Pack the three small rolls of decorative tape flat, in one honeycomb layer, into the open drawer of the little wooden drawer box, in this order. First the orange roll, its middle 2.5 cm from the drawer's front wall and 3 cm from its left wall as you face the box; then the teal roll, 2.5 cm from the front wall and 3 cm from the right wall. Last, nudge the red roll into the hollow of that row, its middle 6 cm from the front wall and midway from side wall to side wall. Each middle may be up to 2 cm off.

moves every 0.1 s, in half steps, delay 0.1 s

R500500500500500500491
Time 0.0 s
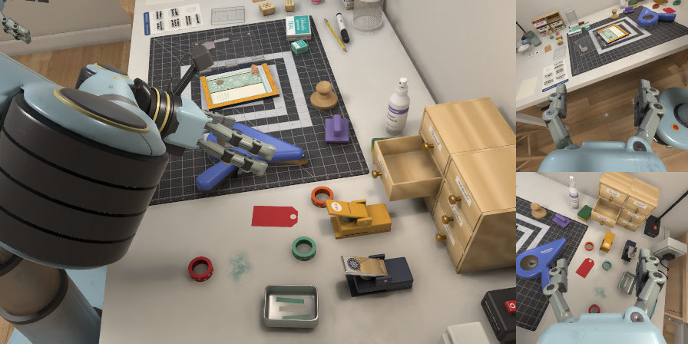C549 R487629377573564524546480414104e468554297 L350649519590543493482523405104e255607458

R506502500500502500500e468546470
R511510504
R512516508501504503500
R511520512501504503500
R512520515501504503483
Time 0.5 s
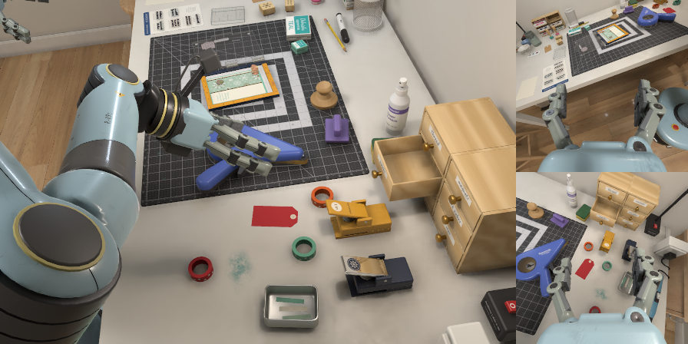C549 R489632378573565522544480412095e452578288 L350649518590543493482524405104e255607458

R523530520501506503500
R540548530501510504500
R552568540501514509481
R561582552501516509500
R564590555501518511500
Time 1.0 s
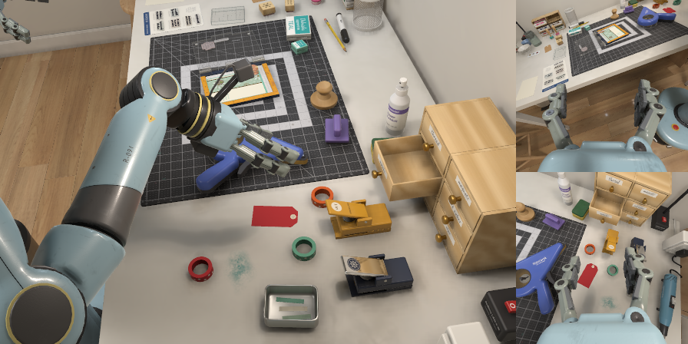C549 R498643385571569516538483409066e436605298 L350649518590543493482524405104e255607458

R563598553501520511500
R559602543501520509500
R551606530501518509500
R540602518502516507500
R529584508501510504500
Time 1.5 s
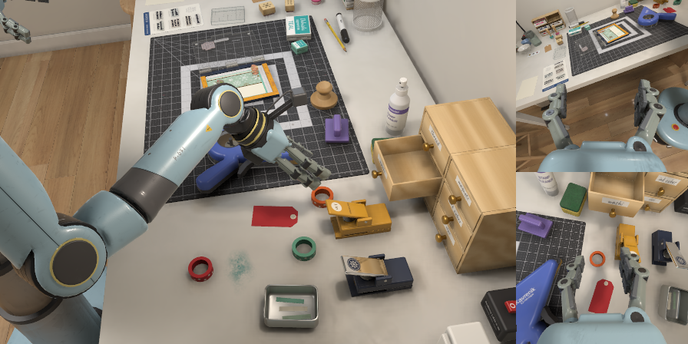C549 R514672397566575504523486404059e428626332 L350649519590543493482523405104e255607458

R517562499
R509534497
R504516495
hold
R501500498
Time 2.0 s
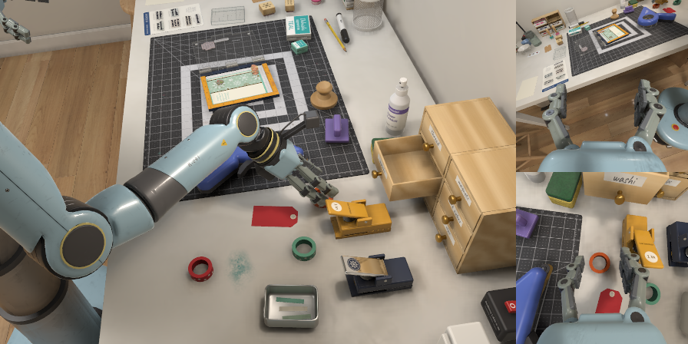C549 R516681397565576503521486403060e428626336 L350649519590543493482523405104e255607458

hold
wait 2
R503520503
R505538504500502500494
R503538503
R499522502500500500500
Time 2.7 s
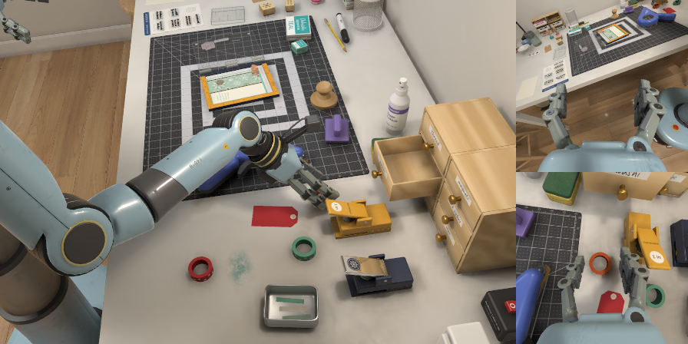C549 R517685398565576503521486403058e428627338 L350649519590543493482523405104e255607458

R500508500
hold
hold
R500500500500500500483
hold
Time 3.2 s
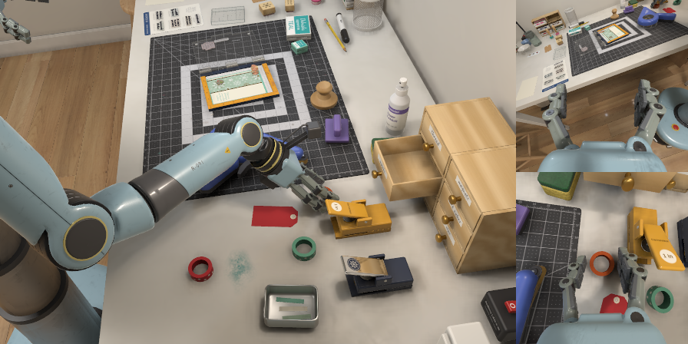C549 R517688398565576503521486403053e427627339 L350649519590543493482523405104e255607458

hold
hold
R500496500
R500478500501500498500
R501454498500500494500
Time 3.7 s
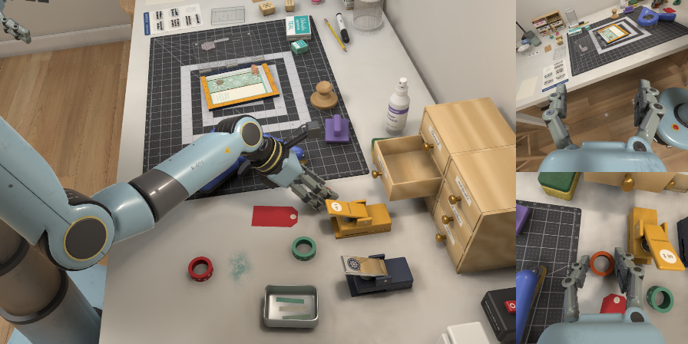C549 R517687398565576503521486403043e427627340 L350649519590543493482523405104e255607458

R501428498501502492500
R501412498501504490500
R506402500501504492500
R515400499501504492500
R540412499499506496500
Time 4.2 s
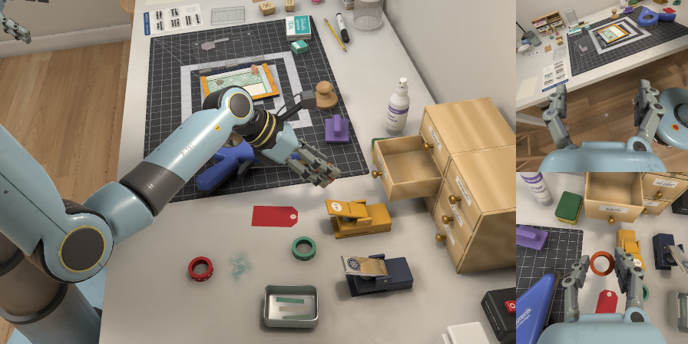C549 R518664398571571502517485403043e430625334 L350649519590542493482523405104e255607458

R566430497499506497500
R589460498499506502500
R600486497501506504500
R601502496499504508500
R592504495501504509500
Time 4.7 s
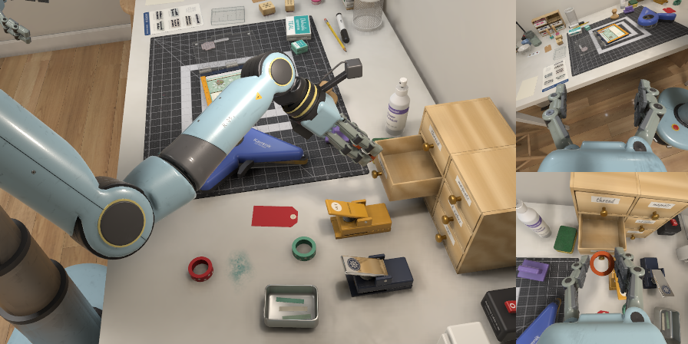C549 R540656397569572498513485402043e447618340 L350649519590543493482523405104e255607458

R575504497501502509500
R555502499
R532502500499500502500
R515502501499500502500
hold
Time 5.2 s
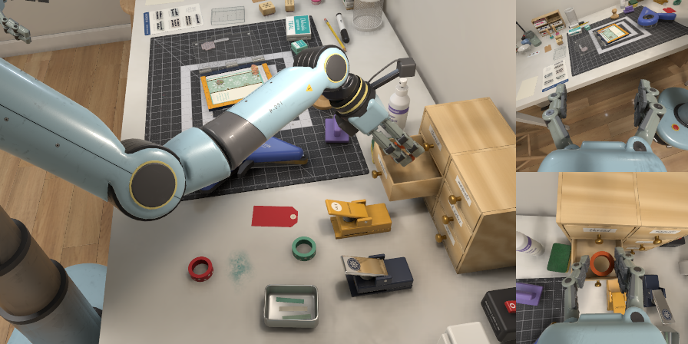C549 R553656397566576497512486402043e454612347 L350649519590543493482523405104e255607458

hold
R498500499
hold
hold
R498518499
R500536500
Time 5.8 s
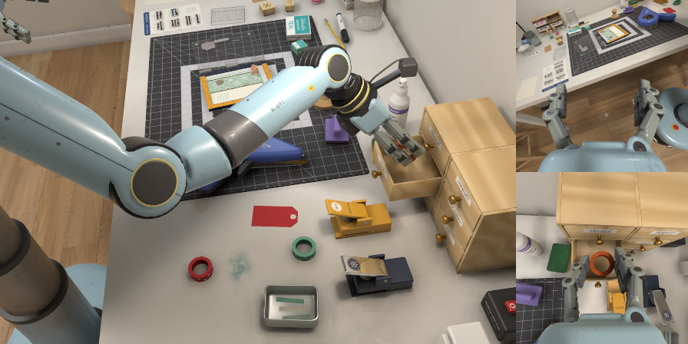C549 R553658397565576497512486402043e454612348 L350649519590543493482523405104e255607458

R504546501
R510544501
R514540503
R516534503
R512524502
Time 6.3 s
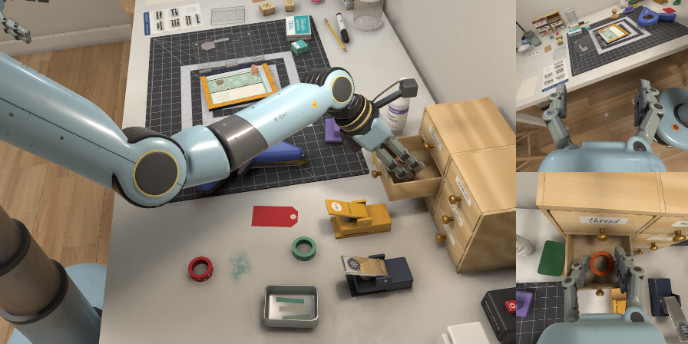C549 R556669397565576497512486402043e455612354 L350649519590543493482523405104e255607458

R506516500
R503508499
R500504500502500501510
R500500500500500500506
hold
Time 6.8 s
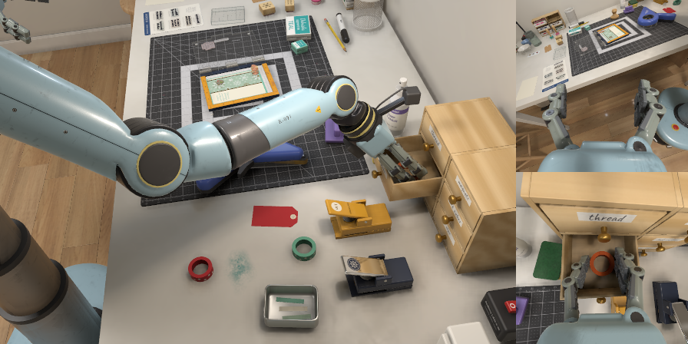C549 R557671397565576497512486402052e455611355 L350649519590543493482523405104e255607458

hold
R498498499
R487486500
R477472501500500500503
R468462500
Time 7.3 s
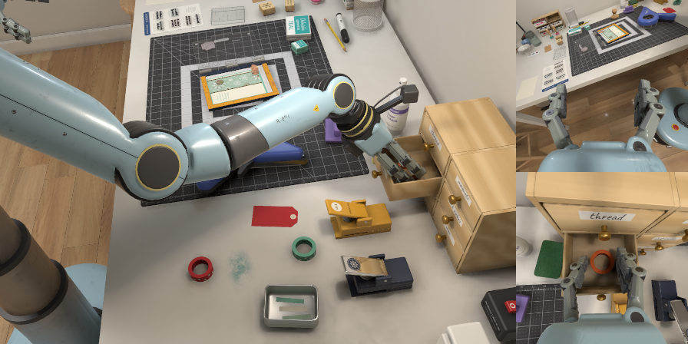C549 R554669398565576497512486402051e454613353 L350649519590543493482523405104e255607458

R468458496502502501515
R480458478503510499500
R499462460503516497534
R518480447504518495500
R528496442505518497500
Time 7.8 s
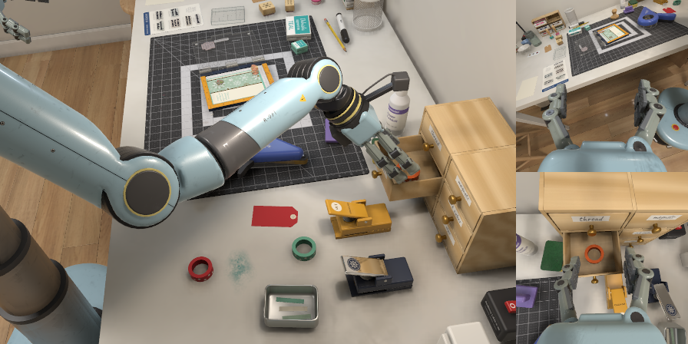C549 R551660392566575494505487401078e452614345 L350649519590542493482523405104e255607458

R532508441505516497500
R532512443503514497500
R532526449501514496500
R532540460501514496500
R526544479
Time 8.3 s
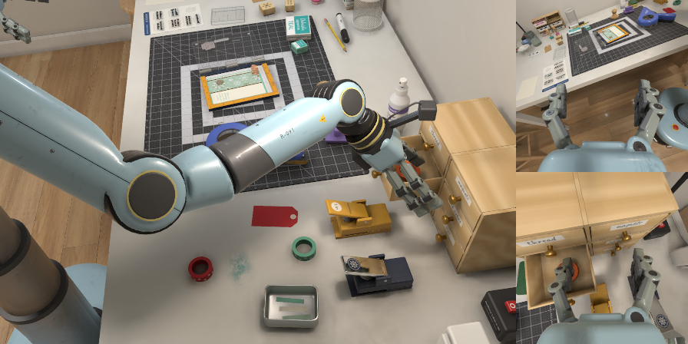C549 R560665377567573486490491401092e456610342 L350649519590543493482524405104e255607458

R516536495
R508524503
R501516504
R494508513
R484504522
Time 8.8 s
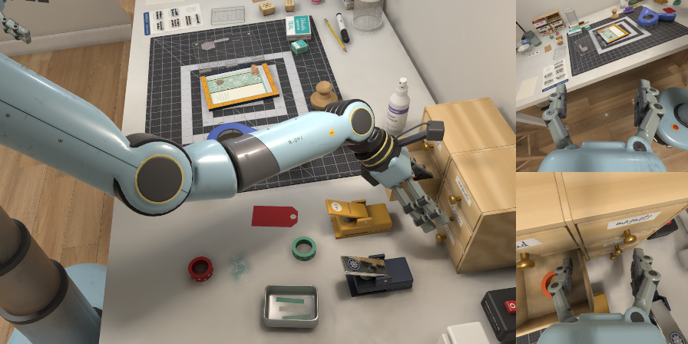C549 R562672378567573485488491401092e457610347 L350649519590543493482523405104e255607458

R475500525
R470500521
R472500522
R477500526
R485502520
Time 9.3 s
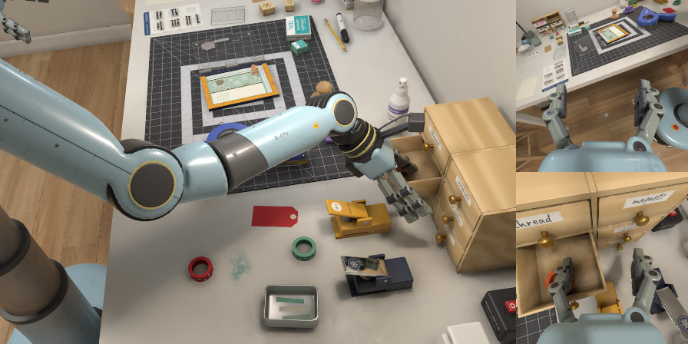C549 R555671384567573486488491401092e453613348 L350649519590543493482523405104e255607458

R495498509500500500500
R497490501
R498476499
R494460498
R487450500
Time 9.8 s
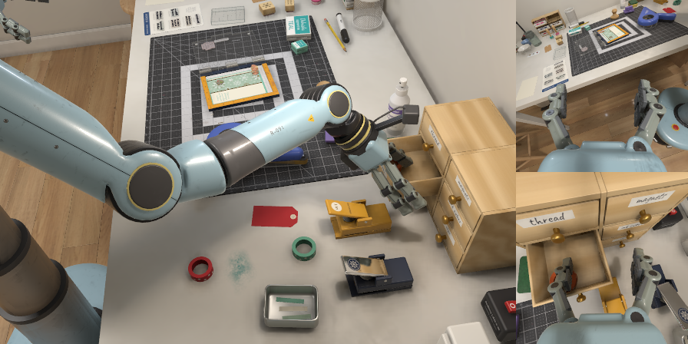C549 R554667385567573486488491401092e453613346 L350649519590543493482523405104e255607458

R475448498
R466448495
R450456492
R444466492
R460482493
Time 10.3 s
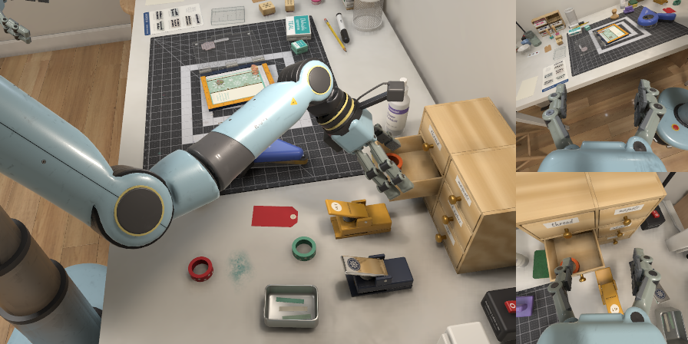C549 R544655384567573486489491401092e450615336 L350649519590542493482523405104e255607458

hold
hold
hold
R478498497501498498493
R451498490499496496481
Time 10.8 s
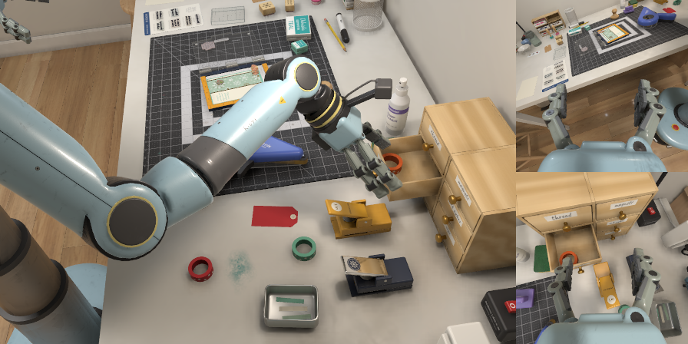C549 R542654384567573486489491401092e449615334 L350649519590543493482523405104e255607458

R425504477496492492500
R411512468494488494476
R404520460495486496500
R401528454496484499500
R404542453495482503500
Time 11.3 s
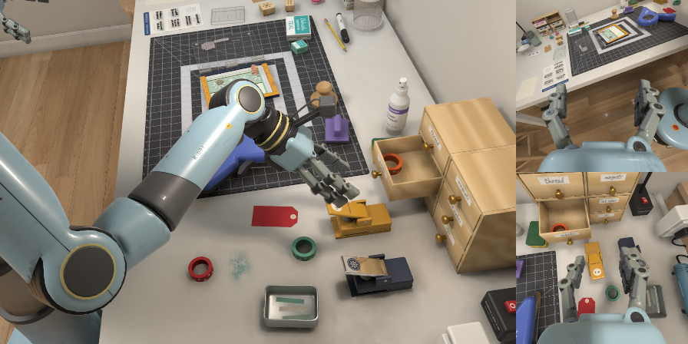C549 R521657377572569490497488401059e439616318 L350649519590542493482523405104e255607458

R411558458496484507500
R437578468497486509500
R463592479498488512500
R484584491498492512500
R495564496499496510500
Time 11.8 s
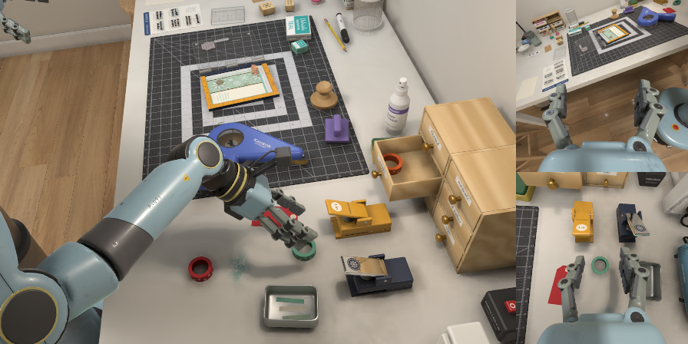C549 R505677368567574497511486402059e424616305 L350649519590543493482523405104e255607458

R500536500
R498516499501500503500
R500504500
hold
hold
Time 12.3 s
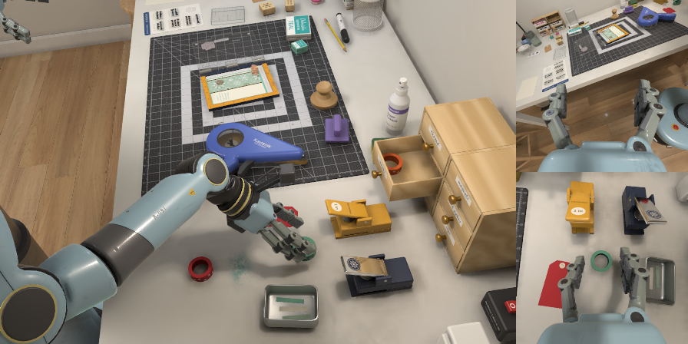C549 R505682368565576498512486402059e423618307 L350649519590543493482523405104e255607458

R500498500
hold
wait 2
R504514499
R507528498500500500495
R507530498
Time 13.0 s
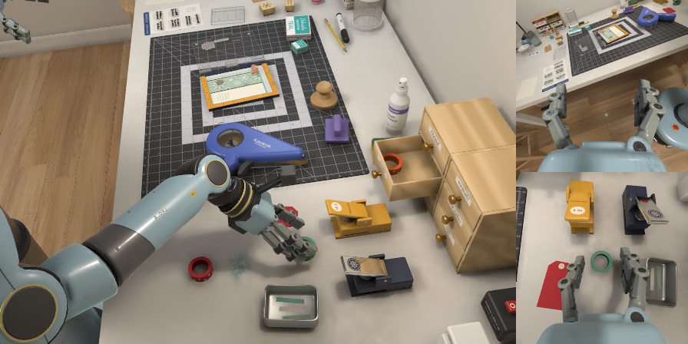C549 R506685368565576497512486402059e423619308 L350649519590543493482523405104e255607458

R502520501
R500508500
hold
hold
R500500500500500500483
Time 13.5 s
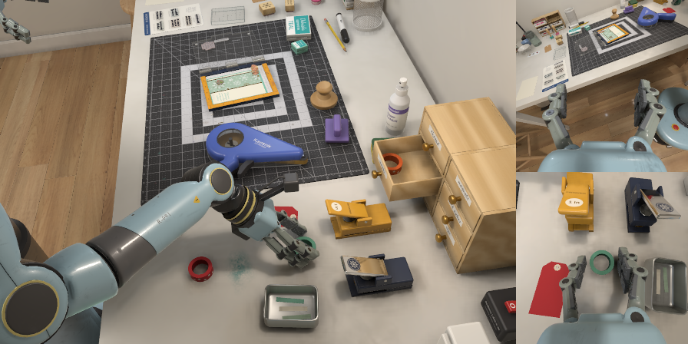C549 R506688368565576498512486402054e422620310 L350649519590543493482523405104e255607458

hold
hold
hold
R498496499
R500478500499500497493
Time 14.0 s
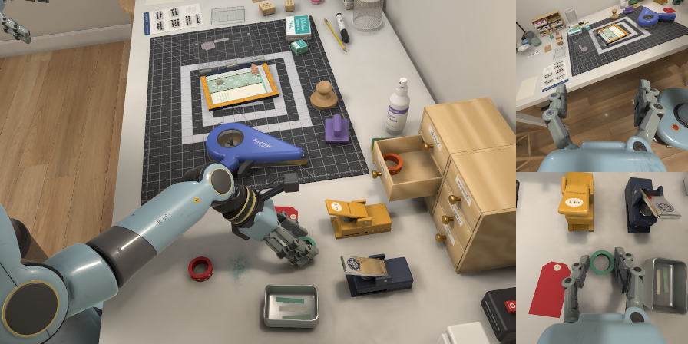C549 R506687368565576498512486402043e422620310 L350649519590543493482523405104e255607458

R500454500499500496504
R506430502501500492500
R510414508499500489500
R527410522499500489500
R545418536499500491500
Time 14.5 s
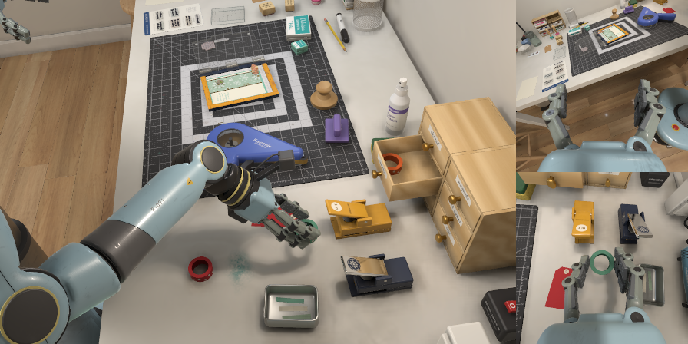C549 R508670370570571497511485402043e428615305 L350649518590542493482524405104e255607458

R563436551500500494500
R573452560499500496500
R577466566
R579472566500500500500
R582476563501500504500
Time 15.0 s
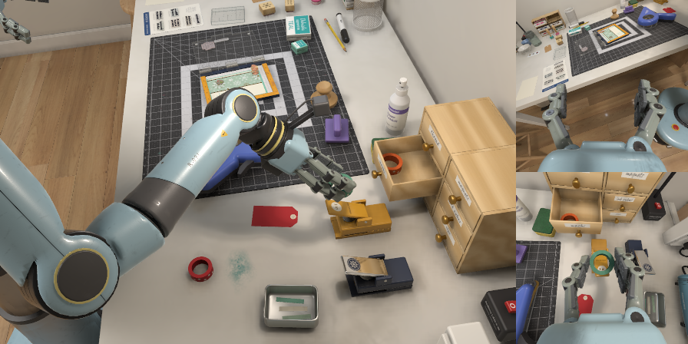C549 R526658385572569497511485402043e439618322 L350649519590543493482523405104e255607458

R584482558500500506500
R587490548501500509500
R585498535501498509500
R573502522501498509500
R553506511500500506500
